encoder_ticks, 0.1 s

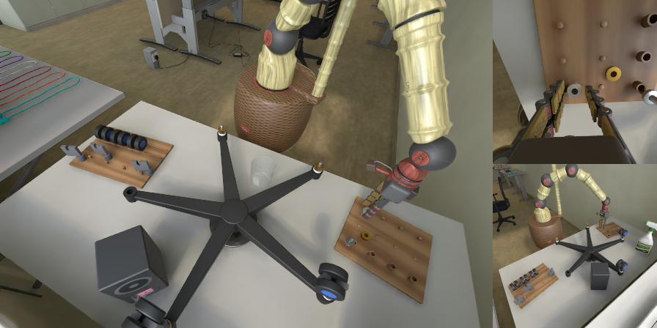R joints -71 30 30 75 0 45 -29, 244 614 52, 0 -1 -100, 99 16 -1, 37. Torso joints 184. Base. Camera 790 539 679, -48 -41 -78, -70 71 6
1242,2395,2393,2902,2047,2555,1723,37,184,0,0,2048

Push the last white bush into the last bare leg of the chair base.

1243,2396,2392,2900,2047,2557,1722,0,184,0,0,2048
